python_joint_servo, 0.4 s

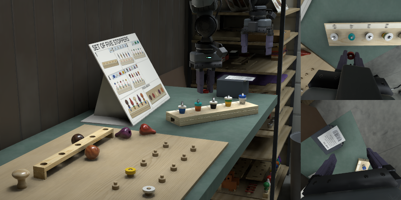R joints 105 65 -125 124 -69 -7 71, 359 -330 201, 0 0 -100, -96 27 0, 94. L joints 83 16 -111 93 -67 -8 119, 435 58 117, 0 0 -100, -74 -67 0, 24. Torso joints 686. Base. Camera -46 1482 439, 42 -88 -23, -90 -43 -1
right.servo_j([1.829, 1.137, -2.183, 2.171, -1.199, -0.117, 1.246])
right.gripper.move(0.094)
left.servo_j([1.446, 0.276, -1.939, 1.620, -1.174, -0.138, 2.077])
left.gripper.move(0.024)
torso.move(0.686)
base.move(0.000, 0.000, 0.000)

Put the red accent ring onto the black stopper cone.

right.servo_j([1.829, 1.138, -2.182, 2.172, -1.199, -0.117, 1.246])
left.servo_j([1.432, 0.080, -1.900, 1.477, -1.220, -0.106, 2.141])
left.gripper.move(0.000)
